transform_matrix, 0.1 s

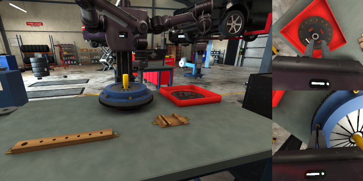R 328 37 962, 0 1 -100, 76 -65 -1, 5. L 423 350 1046, 0 0 -100, 77 -63 0, 20. Base. Camera 1068 -154 1135, -93 21 -29, 22 98 -1
right matrix: 0.646 0.763 -0.004 0.328 0.763 -0.646 0.006 0.037 0.002 -0.007 -1.000 0.962; gripper: 0.005
left matrix: 0.634 0.774 0.001 0.423 0.774 -0.634 -0.001 0.350 -0.001 0.001 -1.000 1.046; gripper: 0.020
base: 0.000 0.000 0.000

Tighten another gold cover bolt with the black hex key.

right matrix: 0.822 0.570 -0.015 0.327 0.570 -0.822 -0.004 0.039 -0.015 -0.005 -1.000 0.961; gripper: 0.000
